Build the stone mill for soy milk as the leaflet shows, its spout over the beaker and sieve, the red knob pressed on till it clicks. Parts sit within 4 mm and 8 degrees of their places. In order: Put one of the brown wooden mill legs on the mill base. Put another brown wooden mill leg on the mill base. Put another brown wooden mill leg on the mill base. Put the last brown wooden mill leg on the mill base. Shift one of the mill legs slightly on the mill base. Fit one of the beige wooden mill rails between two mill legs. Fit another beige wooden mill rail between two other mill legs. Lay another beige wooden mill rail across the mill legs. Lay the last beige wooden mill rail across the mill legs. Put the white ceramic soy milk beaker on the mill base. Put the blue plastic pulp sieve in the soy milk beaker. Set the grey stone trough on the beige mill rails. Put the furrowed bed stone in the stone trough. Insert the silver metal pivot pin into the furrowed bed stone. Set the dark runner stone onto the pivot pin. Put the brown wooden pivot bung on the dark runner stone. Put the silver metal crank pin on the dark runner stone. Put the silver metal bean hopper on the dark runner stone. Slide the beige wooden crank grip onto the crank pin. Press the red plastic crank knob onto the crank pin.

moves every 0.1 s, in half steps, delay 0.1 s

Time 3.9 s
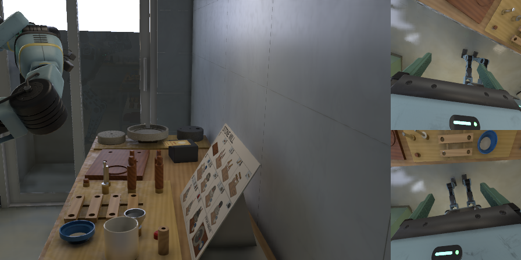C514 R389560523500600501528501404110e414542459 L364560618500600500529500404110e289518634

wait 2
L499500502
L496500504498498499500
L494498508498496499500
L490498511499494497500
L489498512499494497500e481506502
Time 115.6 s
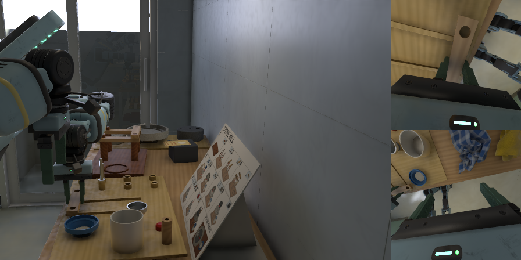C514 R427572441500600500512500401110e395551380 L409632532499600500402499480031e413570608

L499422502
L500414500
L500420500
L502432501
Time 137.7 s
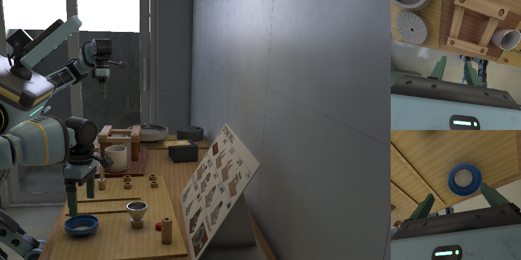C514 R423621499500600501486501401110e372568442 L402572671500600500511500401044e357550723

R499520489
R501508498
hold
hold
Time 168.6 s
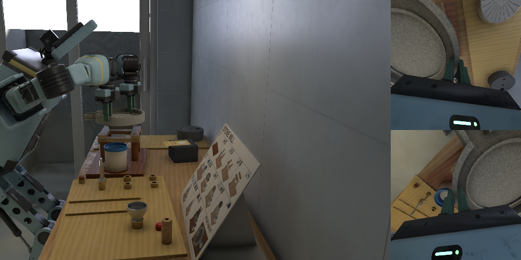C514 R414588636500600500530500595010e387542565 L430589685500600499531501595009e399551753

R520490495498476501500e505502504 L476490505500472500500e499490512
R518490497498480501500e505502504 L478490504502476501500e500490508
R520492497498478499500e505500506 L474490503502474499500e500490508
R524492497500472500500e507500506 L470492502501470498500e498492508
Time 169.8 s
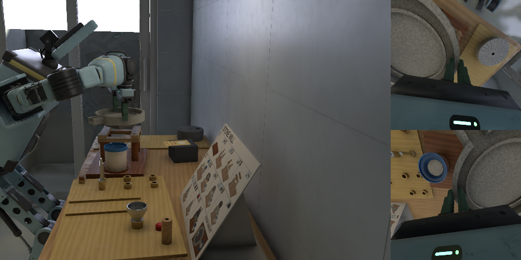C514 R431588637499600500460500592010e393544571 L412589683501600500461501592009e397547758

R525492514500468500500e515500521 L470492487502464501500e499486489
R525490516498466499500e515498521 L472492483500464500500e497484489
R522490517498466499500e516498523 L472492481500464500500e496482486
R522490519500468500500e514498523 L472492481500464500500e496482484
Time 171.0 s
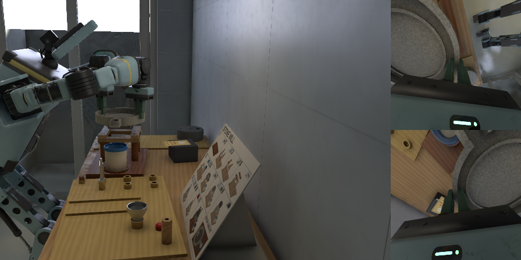C514 R444588648500600499410500543010e403546585 L400589671500600500410500544009e396540747

R501492502500498500500e499498502 L494494498e498494499
Re500496500 Le498496501
hold
hold
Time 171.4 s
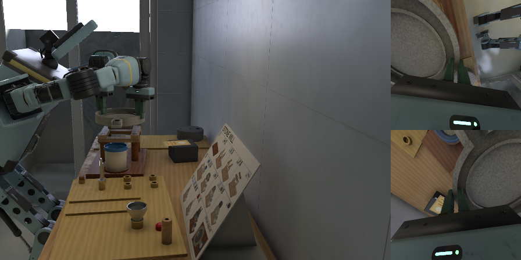C514 R444588649500600499409500541010e403546586 L400589670500600500409500542009e396540746

R498490499 L496494501500498500500
R500494500 L495496503
R499498502498500499500 L493500502500496500500
R499500504 L493502502
R499500504 L495502503500496500500
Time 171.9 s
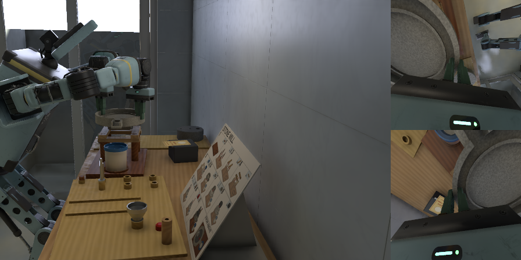C514 R444589649500600499408500540010e403546586 L400590670500600500409500541009e396541746

R499500502498502501500 L495502503
R499500502 L495502503
R500502500500502500500 L495502503500498500500
R498502499 L496502501
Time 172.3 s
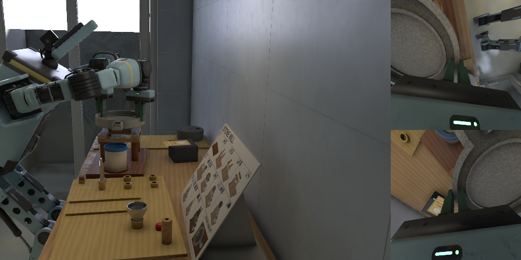C514 R444591650499600498408500539010e404547587 L399592670500600500408500540009e397542747

R499500498 L496502501
R499500498 L496502501
R499500498 L496502501e499498502
R499502498 L496502501e499498502
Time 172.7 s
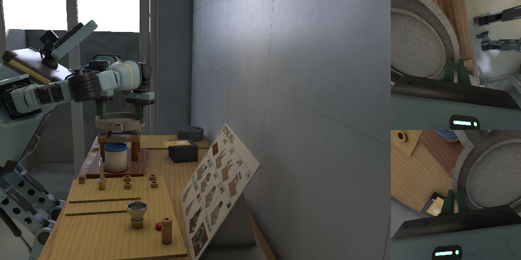C514 R444594650499600499408500539010e404548586 L399595670500600500408500540009e397543747

R500502500 L496502501e501502504
R500502500 L496504501e501504502
R501500498 L496502501e500502506
R499500498 L496502501e500502506
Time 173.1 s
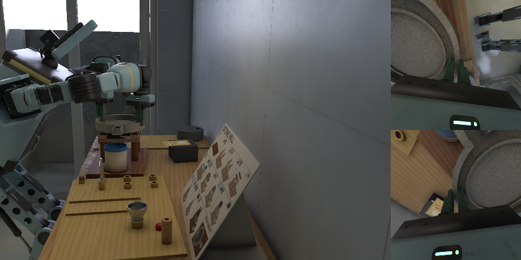C514 R444596650499600499408500539010e404549586 L399597670500600500408500540009e397544747

R499500498 L496502501e499498502
R499500498 L496502501e501502504
R499502498 L496502501e501504502
R498502499 L496502501e501502504
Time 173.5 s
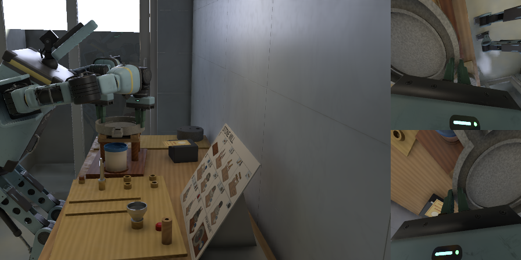C514 R444598650499600499408500539010e404550586 L399599670500600500408500540009e398545747

R499504498 L496506501e501502504
R498492499500502500500 L498492499500500500500
L498492501
hold
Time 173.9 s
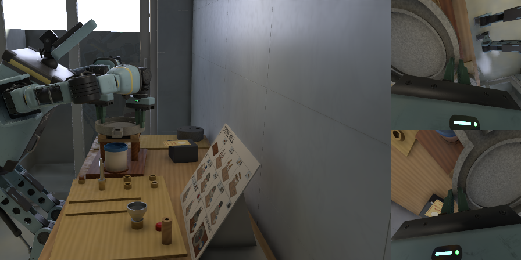C514 R444598650500600498408500539010e404550586 L399599670500600500408500540009e398545747

hold
R500492500
hold
L498492501500498500500
R500494500 L496494501
R500498500 L496498501
hold
R501506498500500500514 L496506501500498500515
R501506498500500500512 L496506501500498500513
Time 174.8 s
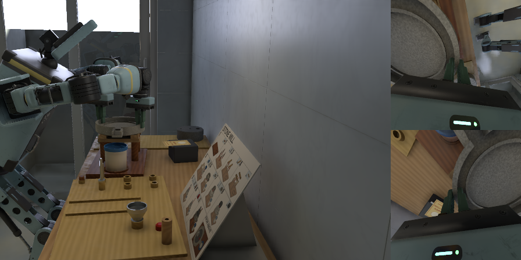C514 R444598650500600498408500539010e404550586 L399599670500600500408500540009e398545747

hold
R498502501500502500500
R498500501
L498506501
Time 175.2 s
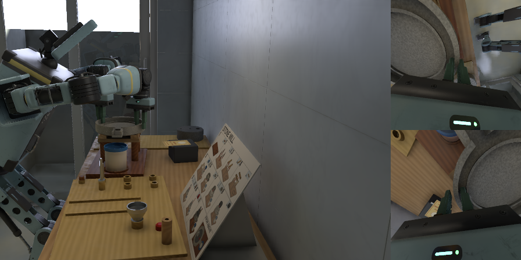C514 R444599650500600499408500539022e404551586 L399600670500600500408500540010e398545747

hold
R500490500 L500492500
R500476500 L500478500
R499458502500498500500 L500460506
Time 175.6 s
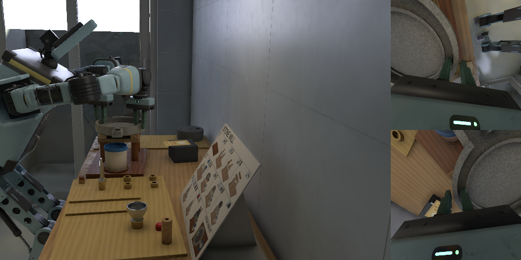C514 R444599650499600498408500539022e404551586 L399600670500600500408500539022e398545747

R497448503500496500500 L498446514500496500500
R493458510500488500500 L496454528500480500500
R487480517500480500500 L494474542498460499500e489476543
R478494531500466500500 L494492557500446500500e487478557
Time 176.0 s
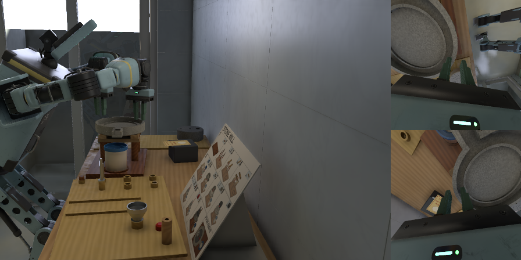C514 R443589651500600499406500535022e404547587 L398590673500600500406500533022e396541750

R469498543500450500478 L493502565500440500478e485482564
R463500549499442502500 L491514574500438500500
R459500553501438502500 L489526578500438500500
R459500553502436501500 L489532578500438500500
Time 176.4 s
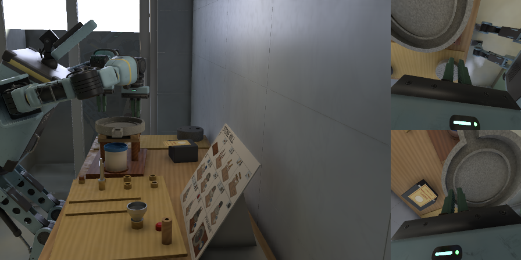C514 R437589659500600498400500502001e406546591 L397590687500600499400500491004e393538764

R460500551502438501500e510496530 L491534572500440500500
R460500551500438500500e511496534 L490534570500440500500
R459498553500438500500e511496541 L490534568499440502500
R459500555501438502500 L492534571499438502500
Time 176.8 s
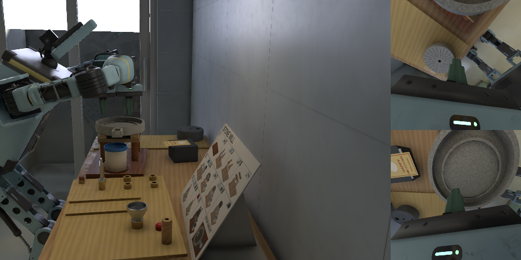C514 R428589670501600499410500456000e408546598 L394598703501600500415500448000e389539780

R459500555501436502500 L492534571500438500500e464508565
R459500553501436502500 L489534572500438500500
R459500553502440501500 L489534572500438500500
R463500549500444500500 L489536572500438500500
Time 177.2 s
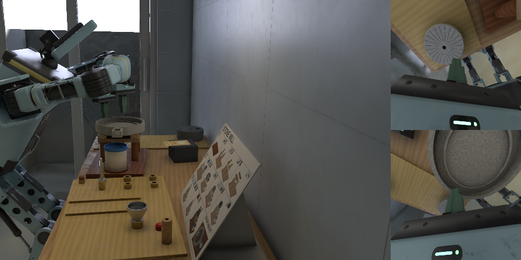C514 R420589682500600500440500420000e411547607 L392605718500600499448500415000e381542794

R466500544500448500500 L491536572500438500500
R473506534499460502500 L491534572500438500500e448522558
R480514525499472502500 L492534571500438500500e444522555
R481536523502472501500 L492534564500442500500e446526549
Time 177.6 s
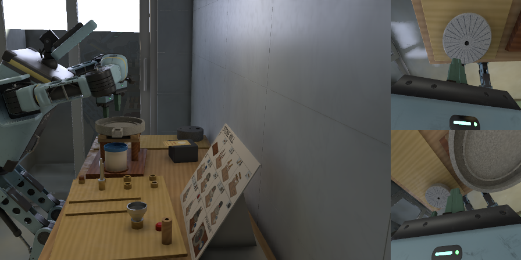C514 R412589692500600499474500403000e412548616 L390613735500600499492499400000e370547808

R477564529502462501500 L492532554500450500500e453526540
R473582534500456500500 L496528536500466500500e470520523
R471594535499452502500 L496526520e486516511
R471594533501456502500 L500518508e498510501
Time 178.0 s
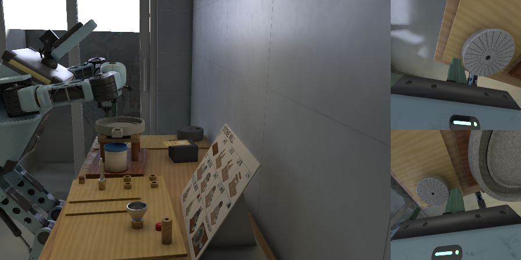C514 R408601698500600500501500400000e414555622 L389620746500600499528499404000e361552817

R474588530502464501500
R484566520501478498500
R493544510500490500500 L500498500500500500500
R497522503
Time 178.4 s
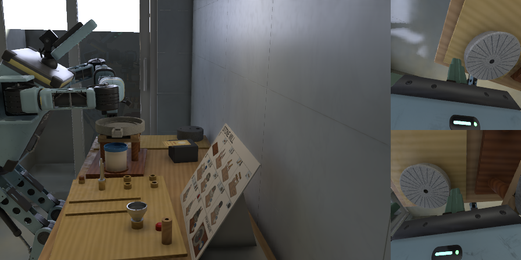C514 R403620704500600500527500404000e414565628 L389623747500600500529500404000e360554817

hold
hold
hold
R506506502 L510506495
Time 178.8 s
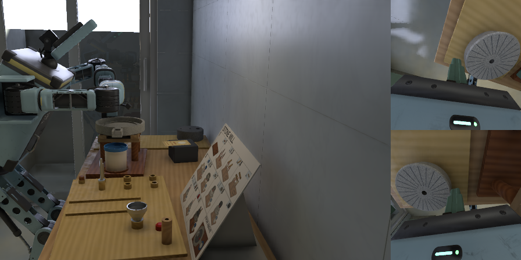C514 R402622705500600500528500404000e414567629 L388623747500600500529500404000e360554817

R510514503501500498500 L520514489
R510526503 L520524489502502501500
R506532502 L514532494
R504530501 L507534496
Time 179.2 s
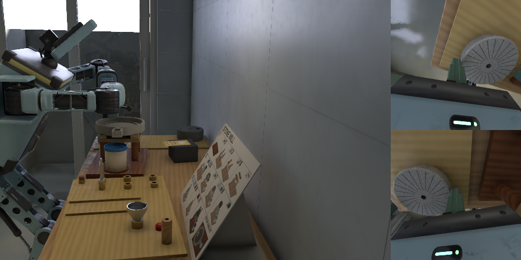C514 R404626705500600500528500404000e414568629 L392626745500600501528501404000e364554815

R502522501 L502528499
R499512504 L501516496
R496502505 L502506494
R495500509 L503500490
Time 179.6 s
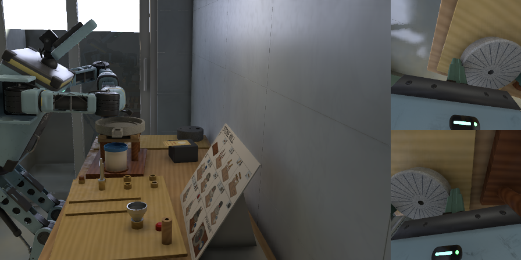C514 R404630706500600500528500404000e414571629 L393631745500600501528501404000e366557814

R494500513 L501500488
R493500517502500501500 L503500484498500499500
R490500520 L504500480
hold
